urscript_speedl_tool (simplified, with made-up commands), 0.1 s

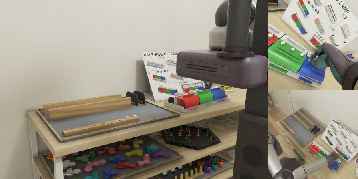R 421 286 1367, -1 100 1, -64 -1 77, 0, tips 15 41 124, 19 51 126, 7 44 65, -10 41 57, -22 42 52. Base. Camera 369, 0 22 98, 100 -1 0

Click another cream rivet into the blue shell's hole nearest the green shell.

speedl(in_tool([-0.001, 0.009, -0.030, 0.00, 0.00, 0.00]), a=5)
rq_move(245)
set_thumb([0.004, -0.031, -0.002])
set_index([-0.001, 0.057, 0.001])
set_middle([0.000, 0.007, 0.012])
set_ring([0.010, -0.021, 0.025])
set_little([-0.010, 0.000, -0.018])
set_base([0.000, 0.000, 0.00])
